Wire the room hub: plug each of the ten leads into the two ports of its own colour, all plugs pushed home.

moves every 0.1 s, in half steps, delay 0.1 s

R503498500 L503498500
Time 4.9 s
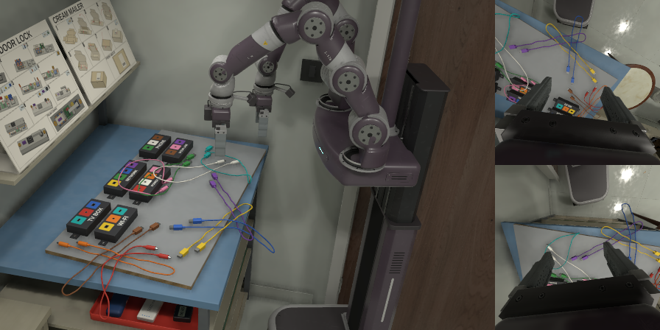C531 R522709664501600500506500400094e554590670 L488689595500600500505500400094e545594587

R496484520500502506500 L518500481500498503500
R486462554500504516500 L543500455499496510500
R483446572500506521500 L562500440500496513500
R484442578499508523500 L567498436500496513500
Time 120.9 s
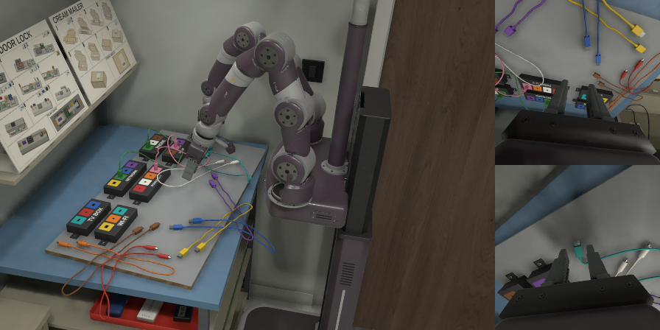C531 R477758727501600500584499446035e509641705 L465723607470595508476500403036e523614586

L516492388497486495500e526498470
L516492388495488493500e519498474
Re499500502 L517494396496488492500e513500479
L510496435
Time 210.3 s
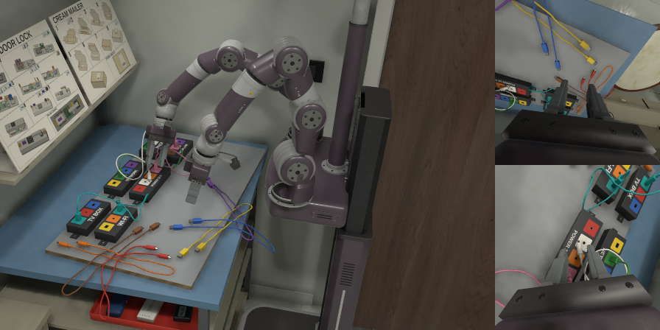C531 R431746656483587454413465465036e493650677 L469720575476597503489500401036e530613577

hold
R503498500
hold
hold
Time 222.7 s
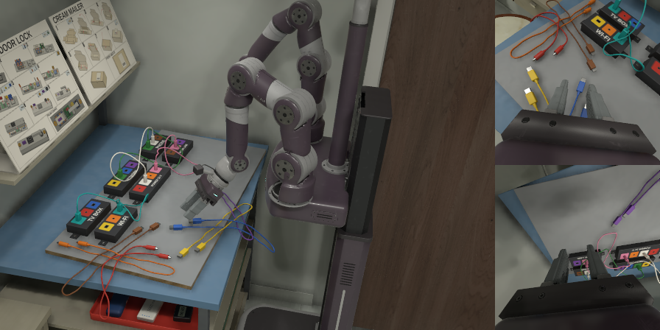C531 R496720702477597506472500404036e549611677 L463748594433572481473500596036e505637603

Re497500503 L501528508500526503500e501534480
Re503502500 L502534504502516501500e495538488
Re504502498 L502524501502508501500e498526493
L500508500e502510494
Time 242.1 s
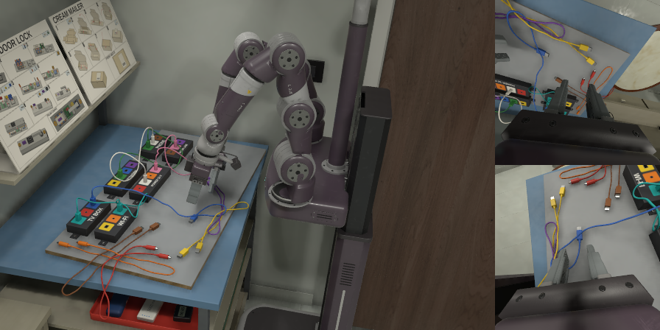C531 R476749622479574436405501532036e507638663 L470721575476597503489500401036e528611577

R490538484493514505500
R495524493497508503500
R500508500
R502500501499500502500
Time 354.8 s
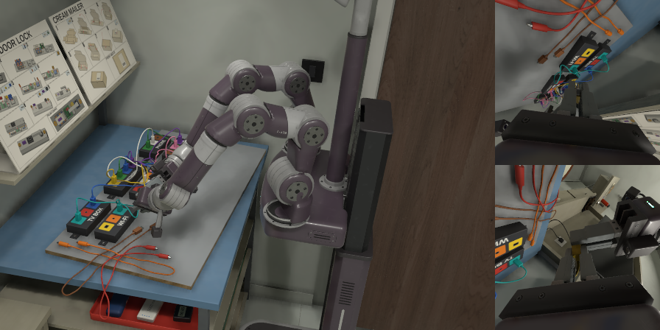C531 R433725575443529423549437440015e503650631 L432728572450562561416450481011e506641548

hold
hold
R504498501499500502505 L502498501500500500514
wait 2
R502496501
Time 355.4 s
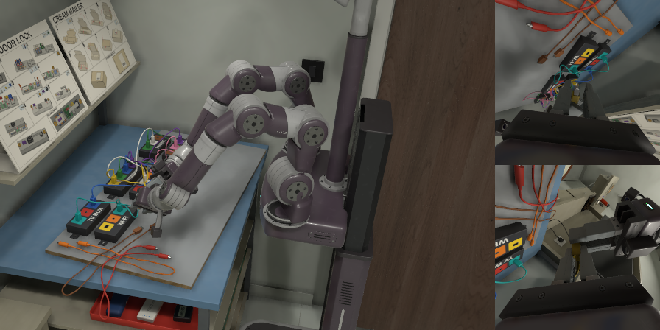C531 R433725575443528423549437440015e503650631 L432728572450562561416450481025e506641548

L506496492
L514488478
L525482464497494497500
L537480450492486491500
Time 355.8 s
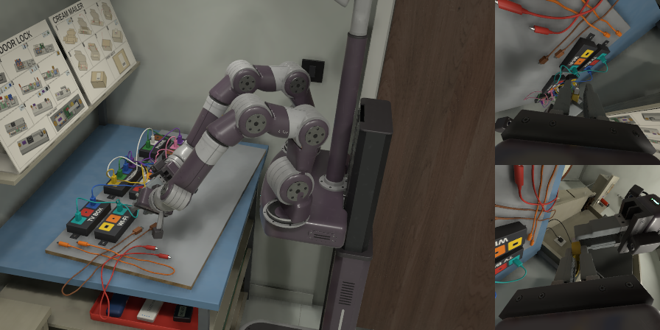C531 R433725575443528423549437440015e503650631 L434727568449562560416450480025e507640547

R502498501504498498500 L542480454487480484500
R496500502511494496500 L539486470486476480500
R489504504518490494500 L533494483487476478510
R482508506523488491500 L530498489485476477500
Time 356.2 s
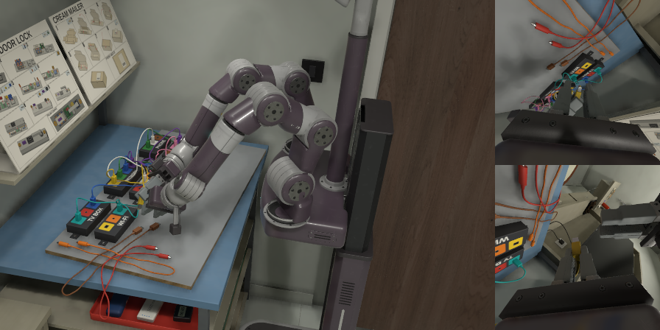C531 R432725575446534423550439438015e503649632 L442724560449573546414458470025e516633548

R479508506529488488500 L530496489485476477500
R479506506532488488500 L531496492487476478500
R481506507532488488500 L531496492490474478500
R479506509532488488500 L531496492491472479500
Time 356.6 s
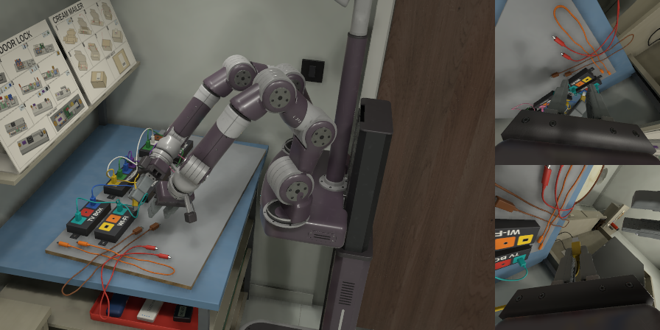C531 R427727576457554428552449431015e500646632 L448723557455584529415469458035e520625552

R479506509533492486500 L526496494494470482500
R478506510533496486500 L524496494497468485500
R477506512532504488500 L521496494500468487500
R473506514530514489500 L521496494502466488500
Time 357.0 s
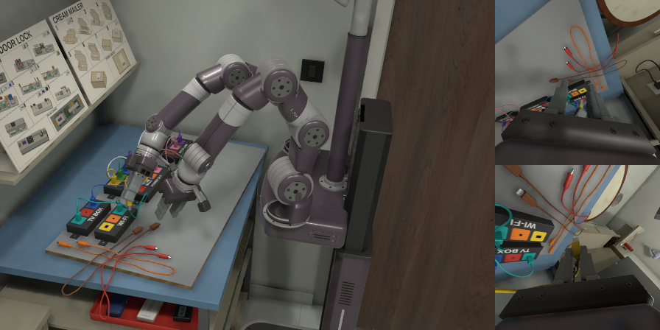C531 R422729578467574441551461423015e495645630 L453723555461590517424478439035e522619553

R470504514526522494500 L521496497502466488500
R474502512520528498500 L521496497502466488500
R477500512514532502500e502504488 L518496497503466490500e490480502
R480502512513534503500e502506488 L518496497505466491500e496484502
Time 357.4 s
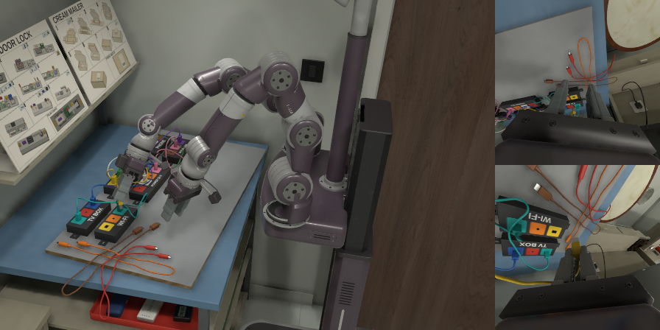C531 R415730580462584461535474410015e494647625 L457722554465593509440485421035e522615554

R481502510513534503500 L521496497505466491500e506494502
R482502509513534503500 L521496497506466490500e513502503
R482500511514536502500 L521494497506466490500
R481500513513536500500 L521494497506466492500
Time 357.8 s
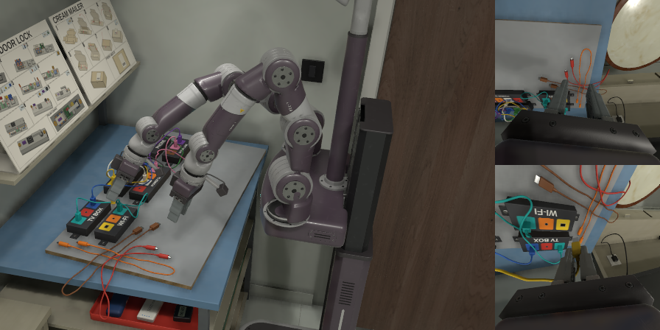C531 R410730582453586481511484402015e494649620 L461721553470595504462492408035e523614555

R481500513513534500500 L520496498506466492500
R483504514514534499500 L518496500508466491500
R484518513514534499500 L516496500505476494500
R485538511511532499500 L510496501503488497500
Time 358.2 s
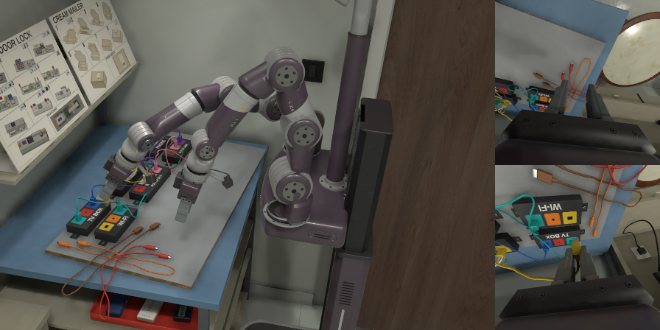C531 R404731584451587502485494401015e492657615 L465721552475597503486499401035e525613555

R491550508508524499500 L504498501
R496550505
R503536503
R503516503500500500500
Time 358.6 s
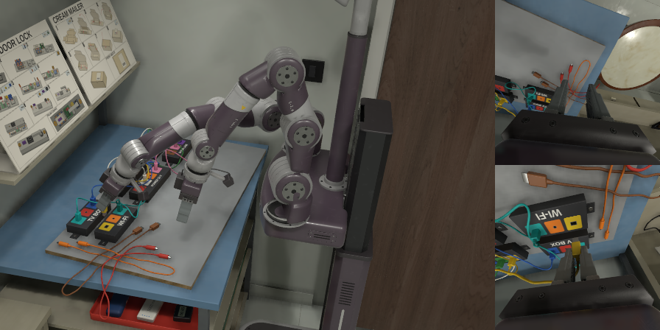C531 R402742585452587514472500404015e488671610 L465721552476597503489500401035e526613555

hold
hold
hold
R507512501500502500490
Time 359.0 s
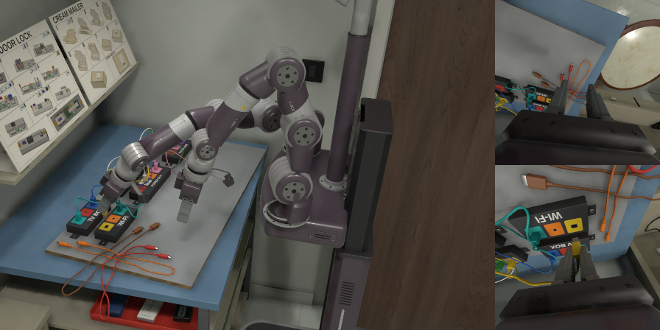C531 R402743585452587514472500404015e488673610 L466721552476597503489500401035e526613555

R510526501
R510532498
R510530498500502500500
R506520500
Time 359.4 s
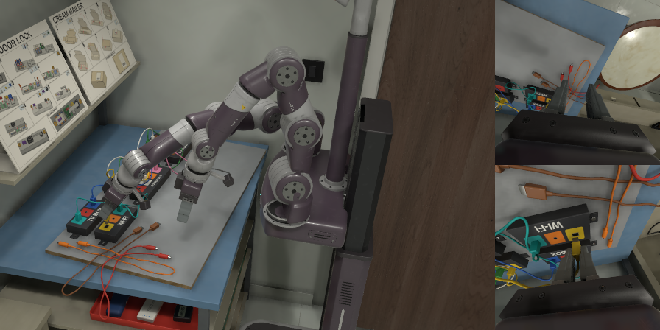C531 R404749585453587515470500404015e488675609 L466721552476597503489500401035e526613555

R503512503
R503508503
R503508503
R502510504500500500500
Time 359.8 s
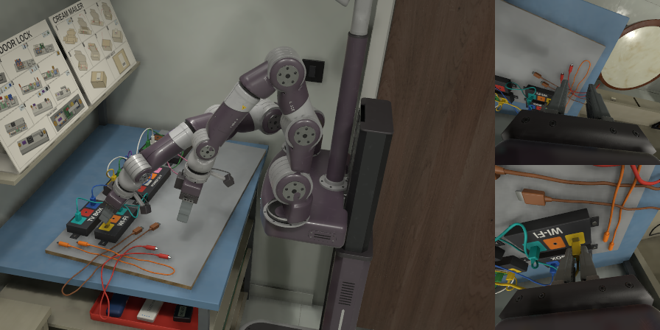C531 R404751585452587515470500405015e488677609 L466720552476597503489500401035e526613555

R500514503
hold
hold
R500508503
R500502503
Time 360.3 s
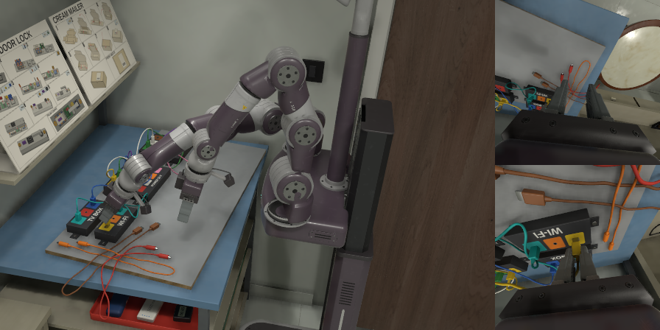C531 R404751585452586515470500405015e488677609 L466720552476597503489500401035e525613555

R500498503
R500496503
R502494504
hold
